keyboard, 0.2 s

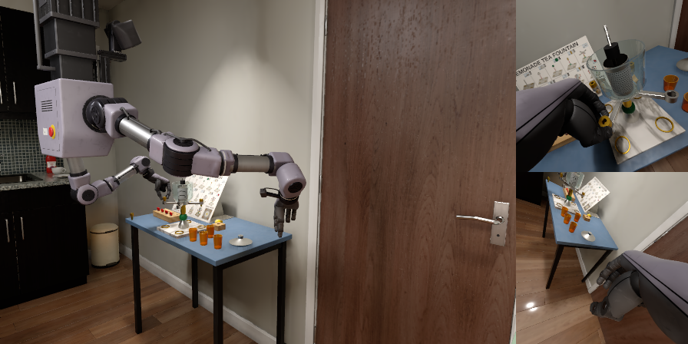R 75 339 1061, -4 100 3, -1 -3 100, 34, tips 14 22 125, 23 70 125, 5 71 125, -11 40 66, -27 38 60. L -500 372 1729, 18 97 -15, -70 2 -71, 14, tips 15 -29 124, 21 -59 125, 5 -57 125, -12 -43 56, -28 -40 51. Base. Camera 557, 0 13 99, 100 -1 0

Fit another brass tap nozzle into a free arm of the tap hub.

L> f4 x14
